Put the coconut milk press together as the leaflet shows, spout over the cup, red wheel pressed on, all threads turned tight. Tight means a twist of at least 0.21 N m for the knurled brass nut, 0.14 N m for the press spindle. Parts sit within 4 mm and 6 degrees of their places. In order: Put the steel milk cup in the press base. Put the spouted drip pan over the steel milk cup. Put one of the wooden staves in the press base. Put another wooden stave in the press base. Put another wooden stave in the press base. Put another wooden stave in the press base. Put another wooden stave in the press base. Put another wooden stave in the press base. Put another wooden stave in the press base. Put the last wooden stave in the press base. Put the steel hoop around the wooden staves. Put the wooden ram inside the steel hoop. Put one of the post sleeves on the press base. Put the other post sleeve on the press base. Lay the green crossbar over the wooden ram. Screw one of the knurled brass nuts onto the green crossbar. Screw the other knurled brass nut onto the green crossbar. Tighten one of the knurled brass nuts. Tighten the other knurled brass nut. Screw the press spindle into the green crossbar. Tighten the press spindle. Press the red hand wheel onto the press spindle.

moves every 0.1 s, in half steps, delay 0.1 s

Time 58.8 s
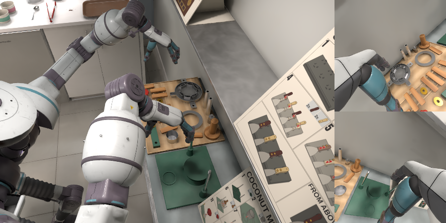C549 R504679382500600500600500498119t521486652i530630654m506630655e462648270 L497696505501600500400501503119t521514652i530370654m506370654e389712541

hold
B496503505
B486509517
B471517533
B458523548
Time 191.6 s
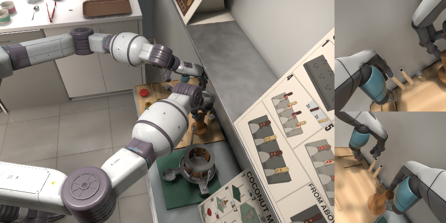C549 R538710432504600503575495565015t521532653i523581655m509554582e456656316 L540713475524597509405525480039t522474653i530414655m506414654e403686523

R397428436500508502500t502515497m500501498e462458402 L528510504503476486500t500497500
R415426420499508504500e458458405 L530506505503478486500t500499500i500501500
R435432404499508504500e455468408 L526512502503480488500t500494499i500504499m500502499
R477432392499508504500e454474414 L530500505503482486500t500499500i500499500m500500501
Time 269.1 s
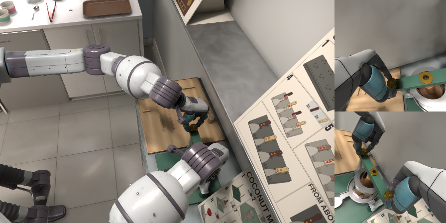C549 R541700361501600501568499573012t522535653i523580654m509554590e437665272 L531700408501600500413501450012t521465653i523419654m509446590e430675476

R500498500500538500500i504476492m500500496 L502498500498538500500t503475492i504526491m500500496e487502538
R500498500500540500500t505526492m500500496 L502500498498540500500m500500496
R502500498500540498500m500500496 L502500498498542500500m500500496
R502500498500540498500 L503500497500542500500m500500496
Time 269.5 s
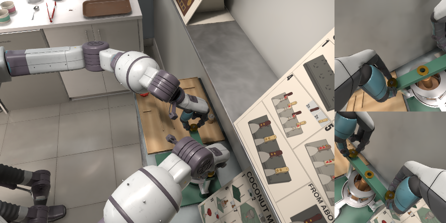C549 R541700361501600501585499553011t517535653i524579654m509554585e436662270 L531700409501600500403501474011t523465653i523420654m509446585e428676482

R500500498500540500500t508527492m500500496 L503500497500540500500
R502500498500540500500 L501500494498540500500t500475492m500499497
R501500496500540500500 L501500496498540500500
R501500496500538500500t510527492m500501498 L501500496498538500500
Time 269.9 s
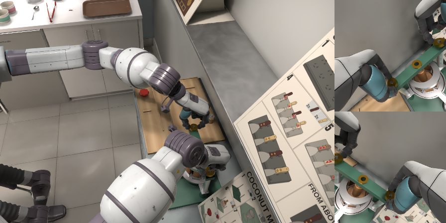C549 R541700361501600501596499528011t516535653i524579654m509555580e436661271 L531700408501600500400501502011t525465653i523420655m509446581e426678487

R501500496498524500500 L500500498498526500500t498475492m500499498e495500513
R501500496498510500500 L500500498
Rt512527492i503478492
hold
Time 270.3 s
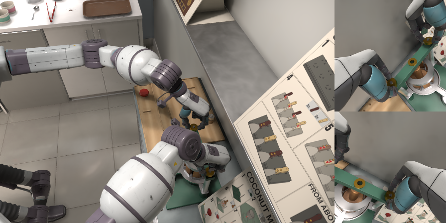C549 R541700361501600501599499514012t516535653i524579654m509556579e437661272 L531700408502600500401502516012t525465653i523420654m509444579e425678490

R500500498500504500500 L500500498500502500500
R500500498500516500500 L500500498500512502500
R500500498500528500500e511488515 L501500496500522502500t496475492
R500500498500524500500 L501500496500528502500
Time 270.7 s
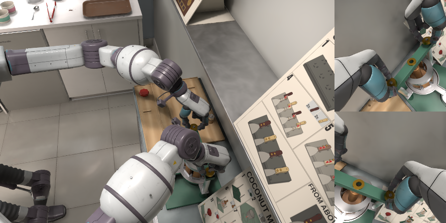C549 R541700361501600501600499508012t517535653i525579654m509556579e437661272 L531700408501600500402501521012t525465653i523420654m509444578e425678490

Rt512527491 L500498498500528500500
L500498498500518500500
Rt514527491 L500500498500508500500
hold
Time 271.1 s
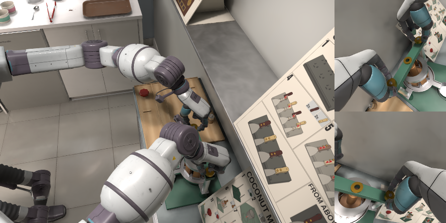C549 R541700361501600501600499501012t517535652i525579654m509556579e438660273 L531700408501600500406501534012t525465653i523420654m509444578e425679490

hold
R500498500t510521495i501483495 L500498498t496481494i503519494
R500496500t503507499i500494499 L500496498t498494499i501507499
Rt499500500i501500500 Lt500501500i500499500
Rt500500499i500501500
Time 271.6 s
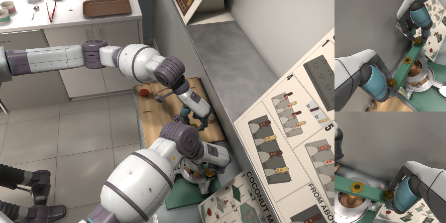C549 R542700361501600501600499501013t518534653i524580654m509556579e438660273 L532700408501600500406501535013t525466653i523420655m509444578e425679490

Rt501500500
R500496500t501500500i499501500 L500496502t500500499i500499500
R500480500t501498500i500502500 L500480502t500502500i500497500
R499462504t502495500i499505500m500499504 L499464504t499505500i499494500m500501504
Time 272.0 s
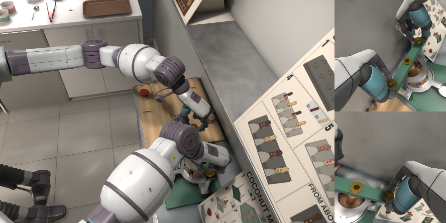C549 R542699361501600501600499500016t517532653i524582655m509556579e438659274 L532699407501600500406501535016t525468653i523418655m509444578e425679490

R502460521498498500500t503495500i498506500m500500507 L494462517t497504500m500501507
R503470544498492498500t503497500i499503500m500500507 L486476538m499499508e487488532
R509480580497486495500t502500500i499501500m500500508 L472490570500498500500m499500508e472498561
R513478609497480493500m500500507 L461496594500496500500t499500500m500500503e460508579
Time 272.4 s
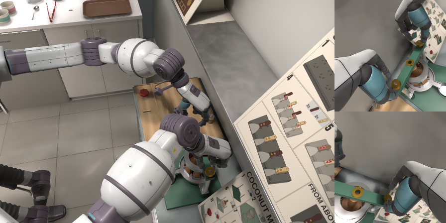C549 R542693365502600500600498502023t520528653i523587655m509555585e440657277 L530693411501600500406501535023t523472653i522412655m509445585e424676493

R514482630496474491500m500500505 L449508612m500500503e446520595
R513484636496470489500e540490580 L441516616498496502500t499500500m500500503e437522599
R513496636496468489500e537496582 L436530613500496502500m500500504e427528599
R515504634496468489500e535502584 L433536606500494502500e422530593
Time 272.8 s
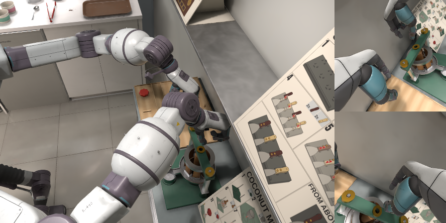C549 R545689389508600499598493519022t521528653i522587655m509555592e448655291 L521694432501600500406501533023t522472653i522412655m509445590e414679511

R518526631497468487500m499500501e533514583 L430546601500494502500e417530590
R519544627497466487500e529524582 L428550601500494502500
R521564619497466487500e524534577 L429552599500496502500
R521578609497468487500e519542572 L429554597500496502500
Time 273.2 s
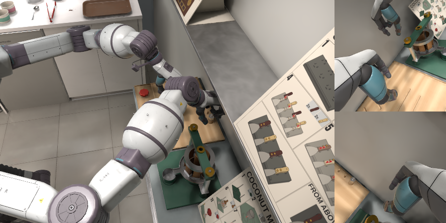C549 R548693416516599498590486541022t521528653i522587655m508555593e454657309 L506702453502600500404502529023t522472653i522412655m509445593e396685530

R523594597497470487500e515550569 L429556597500494502500
R525600592498472489500e513556572 L431554599
R528604586498476491500e509556578 L433552600500496502500
R528602584499482494500e506552583 L434546602500496502500
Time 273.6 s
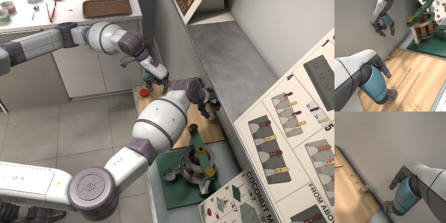C549 R553710437523597500578482560022t521528653i522587655m508555593e458666324 L492714472501600500403501526023t522472653i522412655m509445593e376690544

R526596575 L437542601500494502500
R523582564501498496500 L444532594
R515560542 L459522573500498500500
R507544522 L472514551
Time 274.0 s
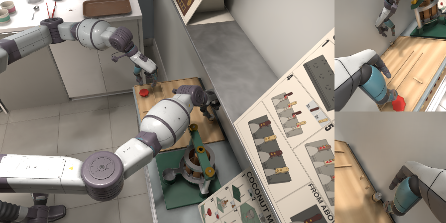C549 R558729453526597501572480566022t521528653i522587655m508555593e458675342 L479722493501600500403501522023t522472653i522412655m509445593e355690554

R505524505 L487506524
hold
L500500500
hold
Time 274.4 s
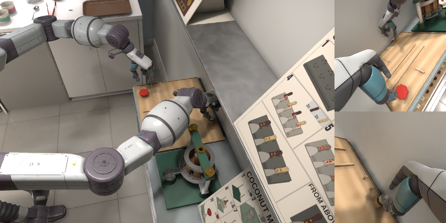C549 R559735456527596501572479566022t521528653i522587655m508555593e458679346 L475724499501600500403501523023t522472653i522412655m509445593e348689557

hold
hold
L502500500
R500500500 L502500502
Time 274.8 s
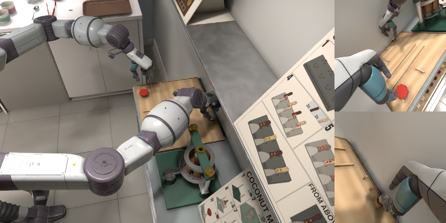C549 R559735456527596501572479566022t521528653i522587655m508555593e458679346 L475724500501600500403501522023t522472653i522412655m509445593e348689557

hold
hold
hold
R496514501500498500500
R494526501502498500500
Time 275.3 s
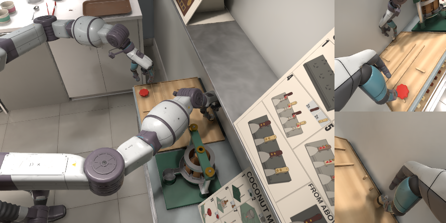C549 R559735456527596501572479566022t521528653i522587655m508555593e458679346 L475724500501600500403501522023t522472653i522412655m509445593e348689557

R496534501502498500500
R500526500e498506500
R500516500e500500502
R500504500
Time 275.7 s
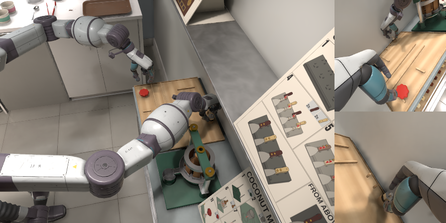C549 R558740457527596502571479567022t521528653i522587655m508555593e457682346 L475724500501600500403501522023t522472653i522412655m509445593e348689557

hold
hold
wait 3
R500500498
hold
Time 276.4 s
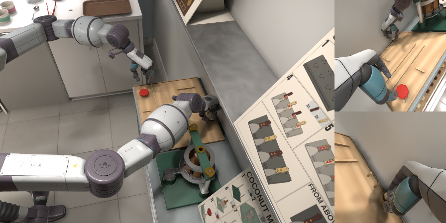C549 R558741457527596502571479567022t521528653i522587655m508555593e457682346 L475724500501600500403501522023t522472653i522412655m509445593e348689557

hold
hold
R500504502t501503500i500497500 L500508500500512500500t500504500i500496500
R500504502498500500500t500504500i500495500 L500518498500528500500t500507500i499493500
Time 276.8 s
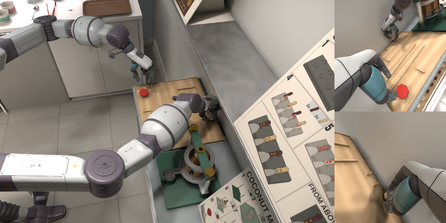C549 R558741456527596502571479567022t521528653i523587655m508555593e457682346 L475724500501600500403501523023t522472653i522411655m509445593e348689557

Rt500504500i500495500 L498530498498546500500t500510500i499490500
R502500500t500503500i500495500 L498534500498558500500t500508500
Rt500503500i500495500 L498534500498566498500
Rt500503500i500495500 L500534498498568498500e527516488
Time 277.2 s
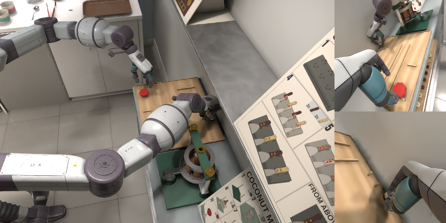C549 R558741457527596502571479567015t521533653i523581655m508555593e457682346 L475730500501600499416501554038t521482653i521401655m509445593e349691556

Rt500503500i501495500 L500534498498562500500
Rt500499500i500499499 L500532500500552500500
Rt501503499i501495498m500500499 L498530500500536500500
R500498500t501508498i501491497m501499496 L500528500500520500500
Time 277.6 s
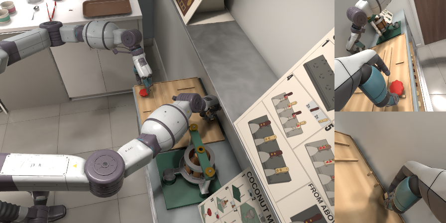C549 R558741457527596502571479567012t521534653i523578655m508555593e457682346 L475736499502600498444503583039t521483653i521401655m509445593e354695553

R498480502t501512497i501490497 L500516500
R498460500i501491498m500500496
R496450489m500500496
R493454474m500500496 L498500500
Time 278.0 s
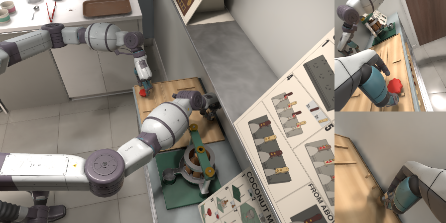C549 R558737457527596501571479567010t521535652i524577654m509554588e458680346 L475739499502600498449503586039t521483653i521401655m509445593e356697552

R493450447m500500496e501472439
R492440426502498500500m500500496e500466416
R490426408502496500500e496462399
R488420399500496502500m500500496e491464400
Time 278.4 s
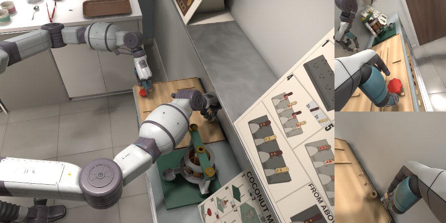C549 R557726445527596502571478567010t521535652i524577654m509554583e458675334 L475739500502600498449503586039t521483653i521401655m509445593e356696552

R490412397500496502500e487460403
R490412399500496502500e482460406
R483416400500496502500m500501498e478460405
R473420398500496502500e471464401
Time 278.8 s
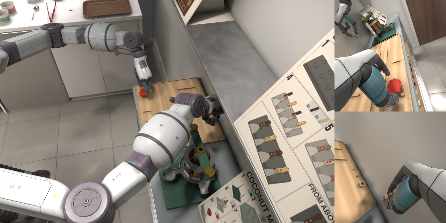C549 R554709425527596503569478569010t521535652i524577654m509555580e456667314 L475739499502600498449503586039t521483653i521401655m509445593e356696552

R462428393500496502500e467470400
R452434391500496502500e459474397
R442450393500496502500e449482390
R439456396500496502500e447486398
